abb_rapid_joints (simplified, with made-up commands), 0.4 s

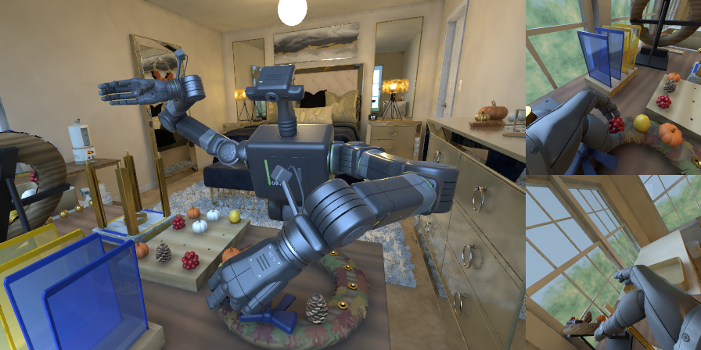R joints 42 114 32 135 61 -92 150, 430 -382 398, 98 2 -18, 5 -99 15, 96, tips 15 -12 123, 21 106 124, 4 106 125, -13 107 122, -28 104 102. L joints 111 30 -85 64 122 -59 4, 672 58 57, -33 -47 -82, -82 57 0, 28, tips 17 -23 124, 25 -66 126, 5 -66 125, -10 -43 56, -22 -42 51. Torso joints 89. Base. Camera 992 247 357, -89 -36 -27, -36 93 -4
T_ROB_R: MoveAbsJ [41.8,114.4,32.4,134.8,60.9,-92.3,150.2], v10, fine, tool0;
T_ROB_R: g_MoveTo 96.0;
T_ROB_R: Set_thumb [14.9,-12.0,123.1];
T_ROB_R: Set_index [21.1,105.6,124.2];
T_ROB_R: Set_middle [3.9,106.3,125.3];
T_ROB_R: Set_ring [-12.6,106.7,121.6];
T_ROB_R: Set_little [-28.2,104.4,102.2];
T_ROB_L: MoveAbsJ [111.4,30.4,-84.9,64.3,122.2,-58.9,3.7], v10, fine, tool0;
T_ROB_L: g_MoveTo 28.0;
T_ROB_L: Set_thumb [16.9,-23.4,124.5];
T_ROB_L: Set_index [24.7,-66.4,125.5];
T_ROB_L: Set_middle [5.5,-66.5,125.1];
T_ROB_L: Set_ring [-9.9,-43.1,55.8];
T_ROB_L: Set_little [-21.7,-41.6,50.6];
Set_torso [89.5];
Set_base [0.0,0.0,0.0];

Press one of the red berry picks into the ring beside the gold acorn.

T_ROB_R: MoveAbsJ [42.0,114.3,32.4,134.9,60.9,-92.4,150.2], v10, fine, tool0;
T_ROB_L: MoveAbsJ [115.6,30.4,-83.9,66.7,121.4,-61.1,9.0], v150, fine, tool0;
T_ROB_L: g_MoveTo 34.9;
T_ROB_L: Set_thumb [16.9,-19.3,124.5];
T_ROB_L: Set_index [24.8,-70.1,125.5];
T_ROB_L: Set_middle [5.5,-70.6,125.2];
T_ROB_L: Set_ring [-10.3,-42.5,56.0];
T_ROB_L: Set_little [-21.2,-41.2,51.4];
